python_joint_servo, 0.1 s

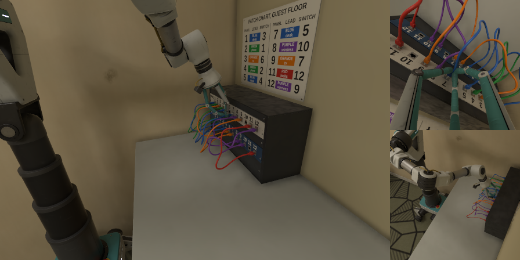R joints 98 21 -121 97 67 -53 -11, 695 -17 1011, 41 7 -91, -15 99 0, 0, tips 0 -13 198, 3 0 199, -3 1 199. Torso joints 492. Base. Camera 395 -685 1262, 22 89 -40, 96 -27 -6
arm.servo_j([1.717, 0.370, -2.120, 1.687, 1.175, -0.922, -0.199])
arm.gripper.move(0.000)
arm.move_thumb(0.000, -0.013, 0.198)
arm.move_index(0.003, 0.000, 0.199)
arm.move_middle(-0.003, 0.001, 0.199)
torso.move(0.492)
base.move(0.000, 0.000, 0.000)

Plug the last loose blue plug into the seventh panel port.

arm.servo_j([1.711, 0.355, -2.113, 1.636, 1.191, -0.909, -0.238])
arm.gripper.move(0.074)
arm.move_thumb(0.000, 0.025, 0.180)
arm.move_index(-0.046, -0.026, 0.164)
arm.move_middle(0.046, -0.027, 0.164)
